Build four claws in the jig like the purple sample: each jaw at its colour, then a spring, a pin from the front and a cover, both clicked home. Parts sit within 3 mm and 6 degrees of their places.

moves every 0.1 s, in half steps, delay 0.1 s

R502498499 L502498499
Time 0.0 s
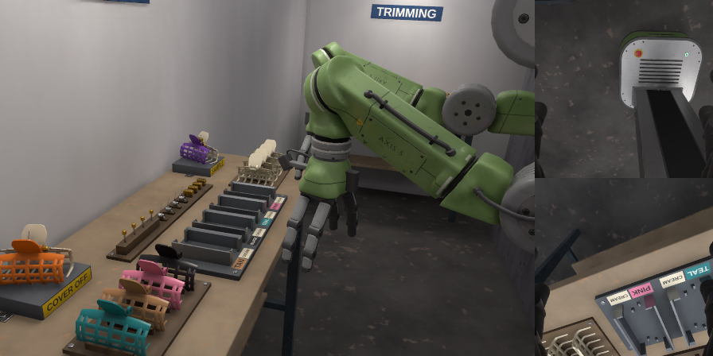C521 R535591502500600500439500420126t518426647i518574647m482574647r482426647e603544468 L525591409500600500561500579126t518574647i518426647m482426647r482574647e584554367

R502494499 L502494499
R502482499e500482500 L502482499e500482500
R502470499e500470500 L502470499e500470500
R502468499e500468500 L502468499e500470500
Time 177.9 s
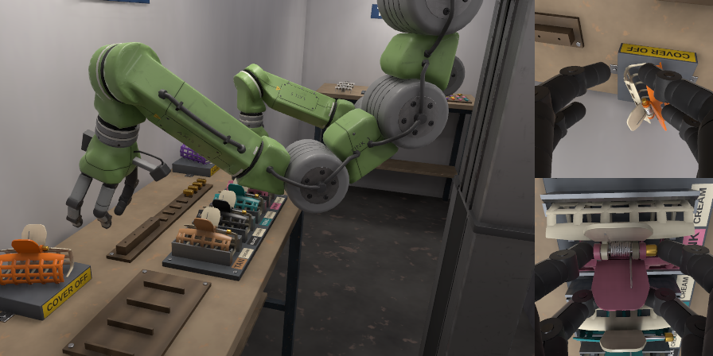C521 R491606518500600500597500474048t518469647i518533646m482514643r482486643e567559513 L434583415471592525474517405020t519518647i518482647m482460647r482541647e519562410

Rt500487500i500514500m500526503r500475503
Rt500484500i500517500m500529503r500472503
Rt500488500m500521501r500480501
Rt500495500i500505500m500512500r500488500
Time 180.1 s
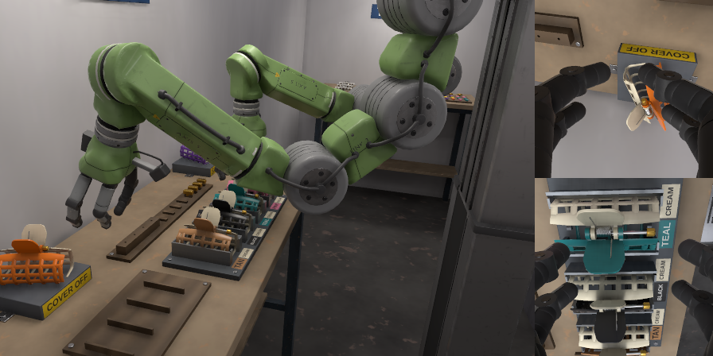C521 R489594493500600501597500474082t518451647i518550647m482549646r482452646e562552508 L434583415471592525474517405020t519518647i518482647m482460647r482541647e518562410

hold
hold
R499518502
R495536503
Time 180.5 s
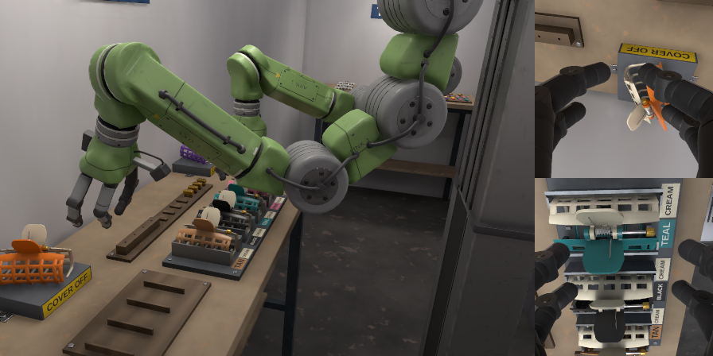C521 R489594493500600500597500474082t518451647i518550647m482549646r482452646e562553508 L434583415471592525474517405020t519518647i518482647m482460647r482541647e519562410

R495540503
R497536503
R501534502
R502530499498500501500
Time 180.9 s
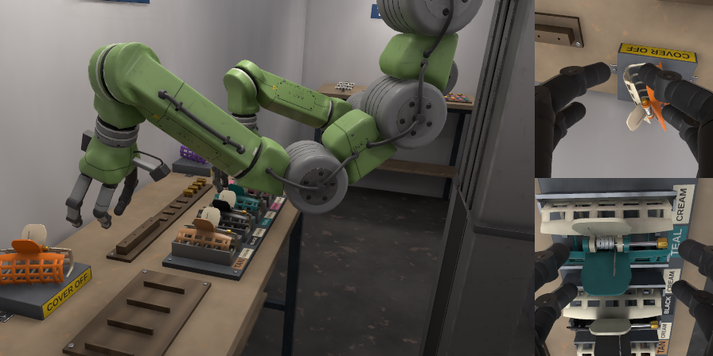C521 R488603494500600500597500474082t518451647i518550647m482549646r482452646e562557508 L434583415471592525474517405020t519518647i518482647m482460647r482541647e519562410

R504518501
hold
R502500501
hold
Rt500503500i500498500m500497500r500503500
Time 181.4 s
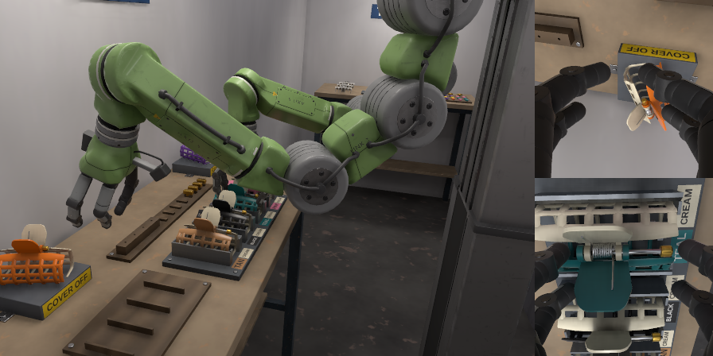C521 R488607494500600499597500474082t518451647i518550647m482549646r482452646e562559508 L434583415471592525474517405020t519518647i518482647m482460647r482541647e519562410

Rt500508500i500492500m500491500r500509500
Rt500511500i500488500m500488500r500512500
Rt500509500i500488500m500488500r500512500
Rt500509500i500501500m500488500r500512500
R501498502t500498500i500502500m500488500r500512500
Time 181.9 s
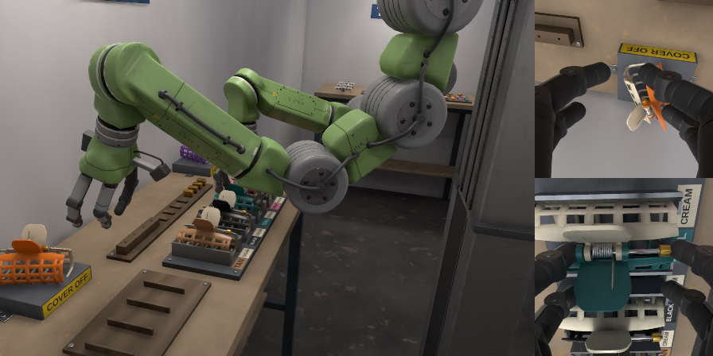C521 R488607494500600499597500474067t518459647i518542647m482538646r482462647e562559508 L434583415471592525474517405020t519518647i518482647m482460647r482541647e519562410

Rt500511498i500481497m500485497r500515497
Rt500528492i500454486m500465486r500535486
Rt500546481i500437469m500451469r500549469
Rt500548476i500442466m500456468r500544468
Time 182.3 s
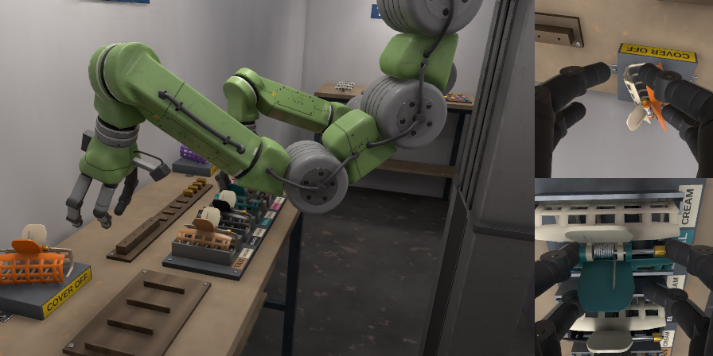C521 R487606494500600499597500474054t518464646i518534646m482518643r482483643e562559508 L434583415471592525474517405020t519518647i518482647m482460647r482541647e519562410

Rt500549474i500452470m500468478r500532478
Rt500543480i500456476m500473484r500527484
Rt500537486i500462483m500479490r500521490
Rt500533489i500466486m500482491r500518491
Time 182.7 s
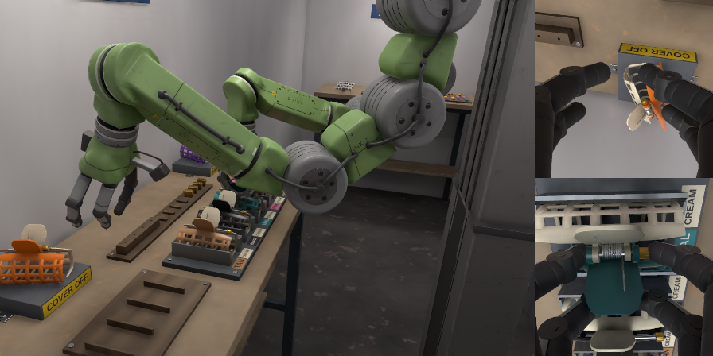C521 R487606494499600500597500474040t518469645i518525644m482505638r482495638e562559508 L433583415471592525474517405020t519518647i518482647m482460647r482541647e519562410

R506502498t500529491i500469488m500486493r500515493
R504502499t500526493i500473491m500490495r500510495
R502502499t500522495i500478494m500494498r500506498
R500502500t500518496i500483496m500499500r500501500
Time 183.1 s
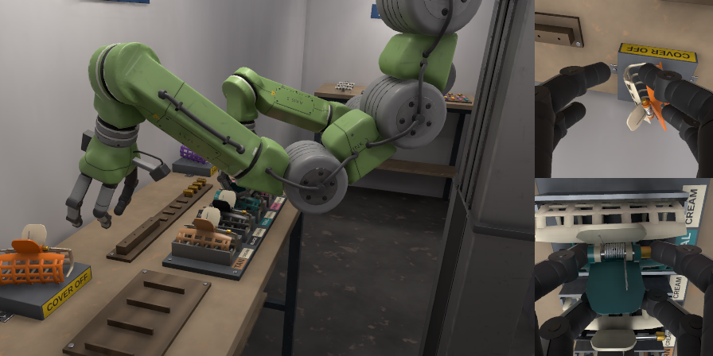C521 R487606494500600500597500474040t518470646i518526645m482505640r482495640e562559508 L434583415471592525474517405020t519518647i518482647m482460647r482541647e519562410

R498502501t500514497i500487497m500503502r500497502
R498502501t500510498i500491498m500507503r500493503
R497500503t500508499i500493499m500509503r500491503
R497500503t500506499i500495499m500509503r500491503
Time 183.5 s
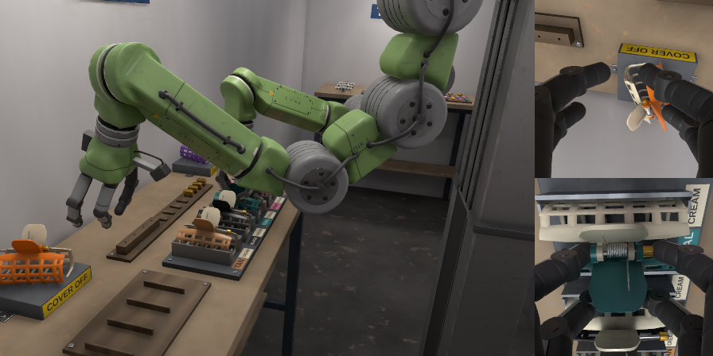C521 R486606494500600499597500474042t518471646i518529646m482509642r482492642e560559508 L434583415471592525474517405020t519518647i518482647m482460647r482541647e519562410

Rt500504499i500496499m500508502r500492502
R499500502t500503499i500497500m500506502r500494502
Rm500505501r500495501
Rt500506499i500492499m500499500r500501500
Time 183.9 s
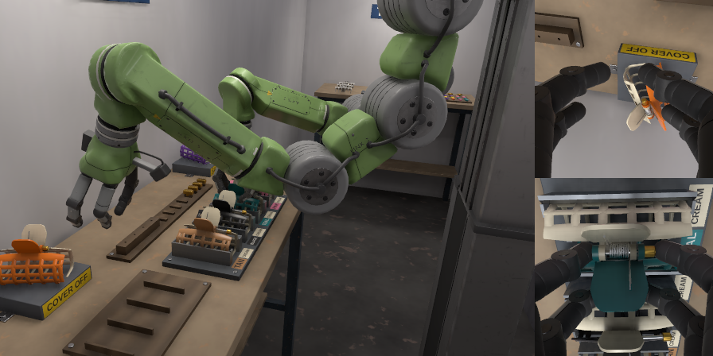C521 R485606494500600499597499474044t518471647i518531646m482519645r482482645e560559508 L434583415471592525474517405020t519518647i518482647m482460647r482541647e519562410

Rt500509498i500486497m500493498r500507498
Rt500512497i500482496m500488496r500512496
Rt500508498i500486497m500494498r500505498
Rt500505498i500490498m500502500r500498500
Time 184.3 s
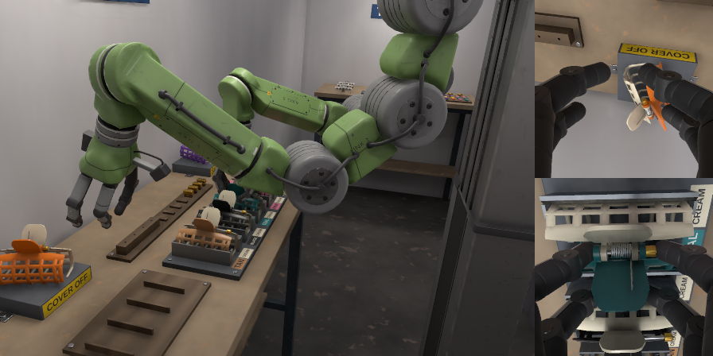C521 R485606495500600499597500474042t518472647i518531647m482514644r482486644e559559508 L434583415471592525474517405020t519518647i518482647m482460647r482541647e519562410

Rt500504499i500492499m500507502r500493502
Rt500503499i500495499m500505501r500495501
Rt500501500i500498500m500499500r500501500
Rt500500501i500501500m500495499r500504499
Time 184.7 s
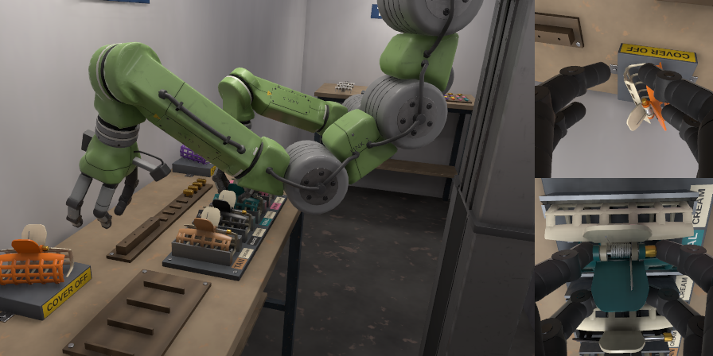C521 R485606495500600499597500474043t518472646i518531647m482517644r482484644e559559508 L434583415471592525474517405020t519518647i518482647m482460647r482541647e519562410

Rt500499500i500501500m500497499r500503499
Rt500499500i500502500m500499499r500501499
Rt500498500i500502500m500502500r500498500
Rt500495500i500505500m500508501r500492501
